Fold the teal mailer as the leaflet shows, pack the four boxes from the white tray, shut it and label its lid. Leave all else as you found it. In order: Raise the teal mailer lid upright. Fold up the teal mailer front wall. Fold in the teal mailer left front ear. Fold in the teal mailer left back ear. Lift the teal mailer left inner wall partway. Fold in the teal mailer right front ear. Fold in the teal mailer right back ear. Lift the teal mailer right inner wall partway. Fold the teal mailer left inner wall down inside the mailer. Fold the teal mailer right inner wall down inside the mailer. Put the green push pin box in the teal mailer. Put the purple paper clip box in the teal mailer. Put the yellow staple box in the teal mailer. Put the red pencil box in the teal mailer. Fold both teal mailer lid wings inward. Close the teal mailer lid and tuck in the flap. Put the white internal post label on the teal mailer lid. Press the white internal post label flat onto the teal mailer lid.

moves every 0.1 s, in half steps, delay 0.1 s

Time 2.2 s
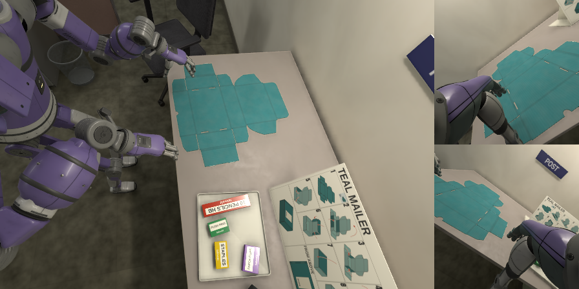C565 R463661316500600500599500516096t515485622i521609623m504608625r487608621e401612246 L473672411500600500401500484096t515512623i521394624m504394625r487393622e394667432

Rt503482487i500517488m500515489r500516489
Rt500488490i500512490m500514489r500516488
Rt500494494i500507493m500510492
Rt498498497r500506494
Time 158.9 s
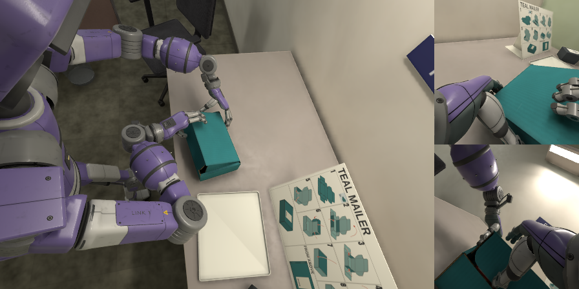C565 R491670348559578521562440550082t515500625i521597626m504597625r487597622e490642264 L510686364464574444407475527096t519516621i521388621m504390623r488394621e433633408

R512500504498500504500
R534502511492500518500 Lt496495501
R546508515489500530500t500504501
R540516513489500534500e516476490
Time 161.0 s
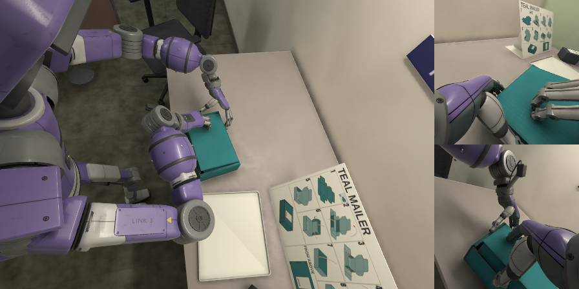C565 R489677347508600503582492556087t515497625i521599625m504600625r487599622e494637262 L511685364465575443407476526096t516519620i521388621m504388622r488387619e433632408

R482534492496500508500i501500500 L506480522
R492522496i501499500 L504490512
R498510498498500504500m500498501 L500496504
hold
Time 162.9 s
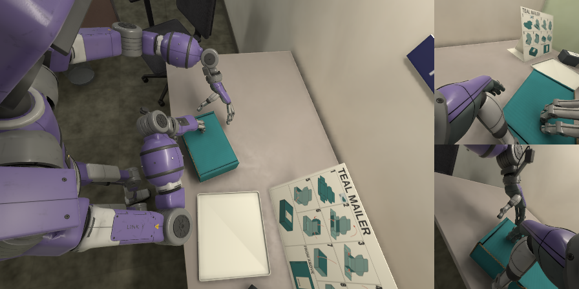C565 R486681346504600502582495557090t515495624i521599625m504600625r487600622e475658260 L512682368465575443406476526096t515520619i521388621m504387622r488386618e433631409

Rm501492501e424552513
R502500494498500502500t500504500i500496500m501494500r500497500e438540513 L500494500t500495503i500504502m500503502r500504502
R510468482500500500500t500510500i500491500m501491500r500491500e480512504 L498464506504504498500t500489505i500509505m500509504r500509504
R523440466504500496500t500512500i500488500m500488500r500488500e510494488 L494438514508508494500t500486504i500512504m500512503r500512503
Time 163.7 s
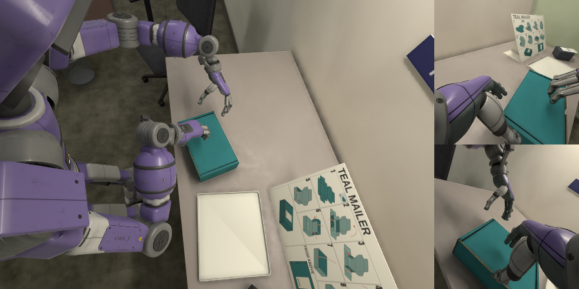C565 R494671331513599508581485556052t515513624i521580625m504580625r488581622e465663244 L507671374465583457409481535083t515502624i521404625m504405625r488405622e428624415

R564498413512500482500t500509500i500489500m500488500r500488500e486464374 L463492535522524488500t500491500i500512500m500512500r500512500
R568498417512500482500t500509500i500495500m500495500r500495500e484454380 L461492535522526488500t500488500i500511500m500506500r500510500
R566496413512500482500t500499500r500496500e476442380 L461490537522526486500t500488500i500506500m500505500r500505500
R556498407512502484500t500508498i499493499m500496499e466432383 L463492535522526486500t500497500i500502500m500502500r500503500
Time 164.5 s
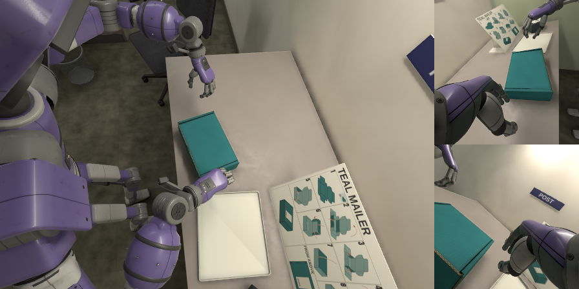C565 R517669292537589525574455551022t515528624i521565625m504566625r488567622e451636196 L492668390477597498423483561046t515483624i521424625m504422625r488421622e413617423

R518498408514500482500t500504500i500498500m500499500e443424443 L476494522514514492500t500502500
R532500405514498484500t499494502i500505501m500502501e429466467 Li500497500
R542500401512500484500e418508488
R546498397512502482500i500503501e420532503
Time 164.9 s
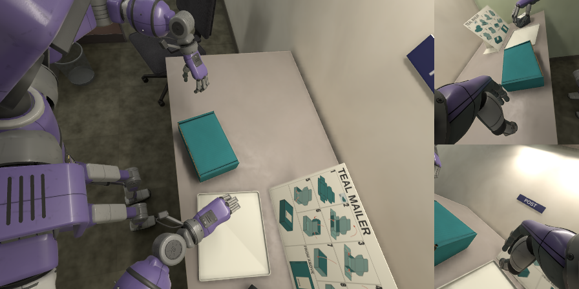C565 R522668273547581533567442547020t515530624i521565625m504565625r488567622e437627188 L488667395482598507427482566048t515485624i521422626m504421626r488421622e409616424

R546500397512502480500
R546500397514500480500
R544498401514500482500
R546498399514500482500
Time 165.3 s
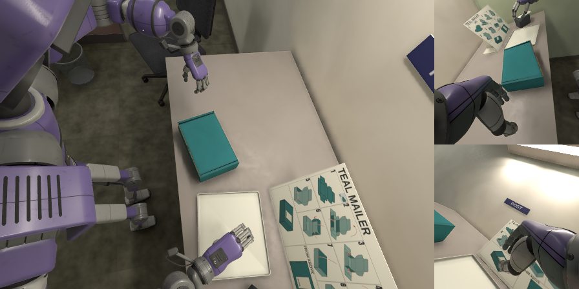C565 R532667252558571540558429541024t515528624i521566625m504566625r488567622e426636191 L488667394482598507427482566049t515485624i521421625m504421626r488421622e409616424

R548498399514502482500e507550532
R546498401514502482500
R548500399514500480500
R546500403512500480500
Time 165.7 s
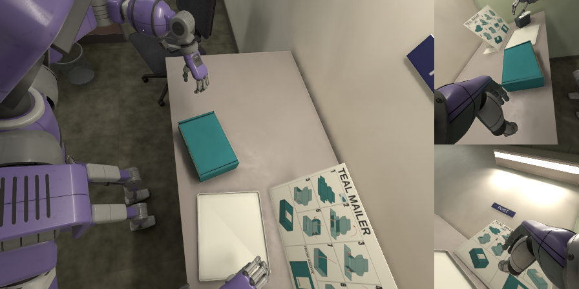C565 R542666230567558546548419533024t515528624i521566625m504566625r488567622e430645197 L488667394482598507427482566049t515485624i521421625m504421626r488421622e409616424

R535500429508500486500
R515500468
hold
hold
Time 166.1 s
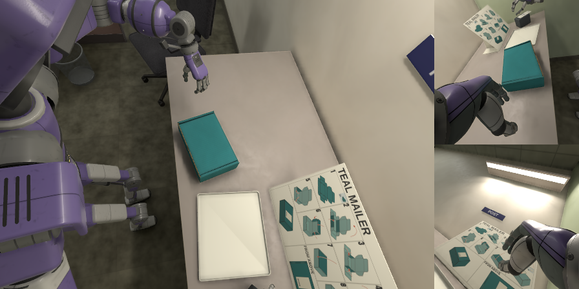C565 R548666219571550549541413529024t515528624i521566625m504566625r488567622e437646199 L488667394481598507427482566049t515485624i521421625m504421626r488421622e409616424

hold
B499500493
R500500500 B496500478
L498500500500502500500 B491501460
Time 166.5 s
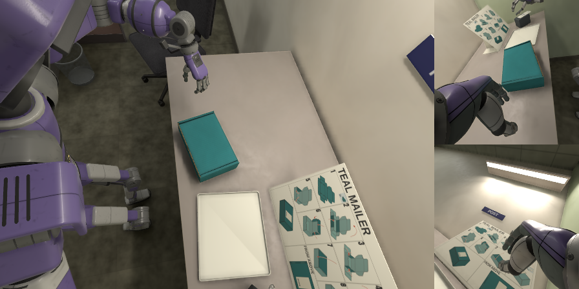C565 R547666217572550548541413529024t515528624i521566625m504566625r488567622e433646198 L489667393481598507428482567049t515485624i521421625m504421626r488421622e412616424

B488501445
B487501439
B488501440
B490501450
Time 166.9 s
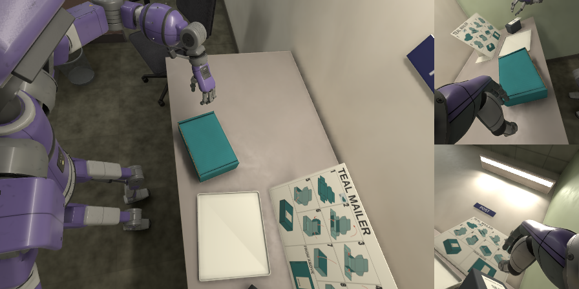C565 R527666193579550536545413522024t515528624i521566625m504566625r488567622e411646192 L498667376483598510440481578049t515485624i521421625m504421626r488421622e427616419

B493501466
B497500485
hold
hold
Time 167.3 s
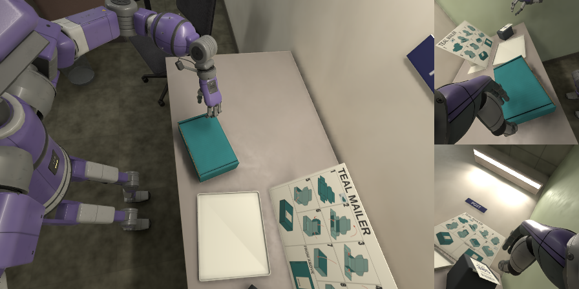C565 R515666182581550529547413518024t515528624i521566625m504566625r488567622e402646191 L501667367484598512447481583049t515485624i521421625m504421626r488421622e433616416

hold
hold
hold
hold
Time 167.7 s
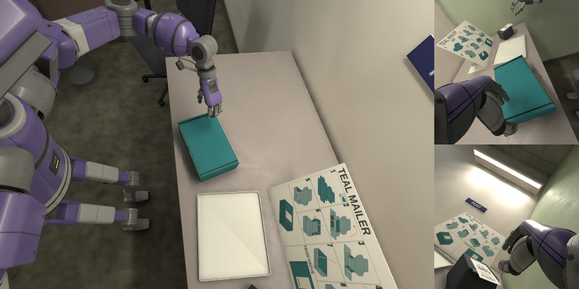C565 R516666182581550530547413518024t515528624i521566625m504566625r488567622e403646191 L501667367484598512447482583049t515485624i521421625m504421626r488421622e433616416

hold
R509528504
R519558509
R524574512502502499500
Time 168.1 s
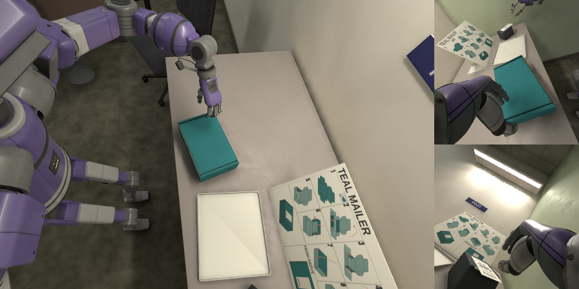C565 R517670183581550530547413518024t515528624i521566625m504566625r488567622e404647192 L501667367484598512447482583049t515485624i521421625m504421626r488421622e433616416

R524568510
R514544506
R504516501
hold
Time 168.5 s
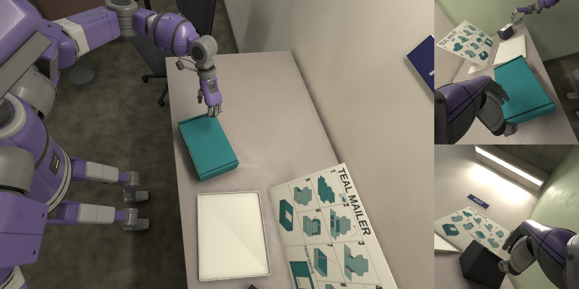C565 R521681184582549529546413517024t515528624i521566625m504566625r488567622e413653197 L501667367484598512447481583049t515485624i521421625m504421626r488421622e433616416

hold
R521504507t500503500i500497500m500497500r500497500
R539506514t500505500i500495500m500495500r500495500
R539504514t500505500i500494500m500495500r500495500
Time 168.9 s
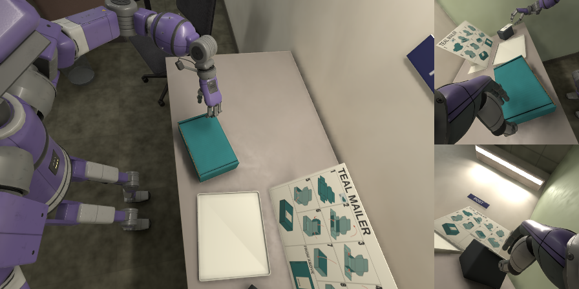C565 R525682186582549529546413517018t515530624i521564626m504563625r488564622e416653198 L501667367484598512447481583049t515485624i521421625m504421626r488421622e433616416

R527502509t500505500i500494500m500495500r500495500
R514500504t500504500i500494500m500495500r500495500
R502500501t500504500i500494500m500495500r500494500
Rt500504500i500494500m500494500r500494500
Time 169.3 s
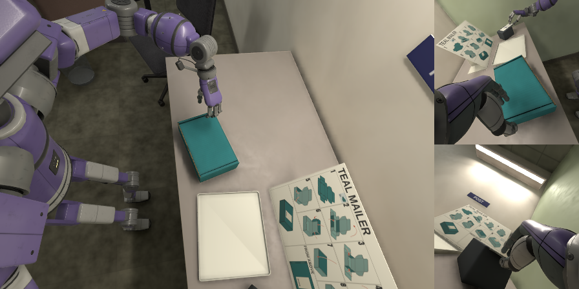C565 R528682187582550529547413517006t515536624i521556626m504557626r488558622e420653198 L501667367484598512447481583049t515485624i521421625m504421626r488421622e433616416

Rt500505500i500494500m500494500r500494500
Rt500505500r500495500
Rt500504499i500496499m500499499r500494500
Rt501510496i499493497m500498498r500495500
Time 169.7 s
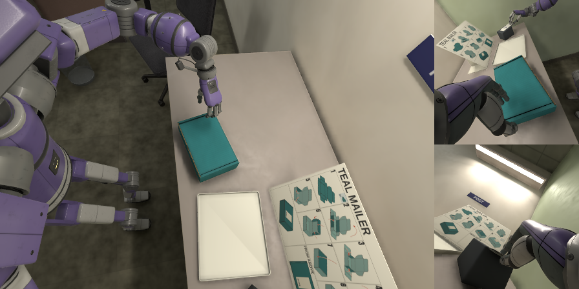C565 R528682187582549529547413517000t515538625i521553626m504553626r487551622e419653198 L501667367484598512447482583049t515485624i521421625m504421626r488421622e433616416

Rt502516493i499490495m500496497
Rt502517493i499489495m500496498r501496498
R500502500501500502500t502517493i499488495r501496498
R496498499
